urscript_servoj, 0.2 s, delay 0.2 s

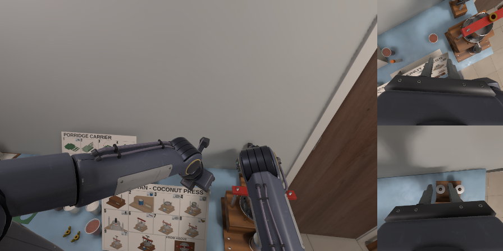R joints -16 71 -47 67 43 35 -31, 677 -247 55, 34 0 -94, 0 -100 0, 38. L joints -60 15 -23 113 -17 44 15, 388 1 321, 33 -20 -92, -52 -85 0, 34. Torso joints 572. Base. Camera 61 8 802, 80 8 -59, 10 -100 0
servoj([-0.2839, 1.2465, -0.8208, 1.1645, 0.7566, 0.6022, -0.5408]) # right
rq_move(167) # right
servoj([-1.0503, 0.2667, -0.4005, 1.9704, -0.2997, 0.7595, 0.2628]) # left
rq_move(177) # left
set_torso([0.572])
set_base([0.000, 0.000, 0.0000])

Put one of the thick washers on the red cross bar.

servoj([-0.2837, 1.2464, -0.8218, 1.1633, 0.7555, 0.6053, -0.5398]) # right
rq_move(223) # right
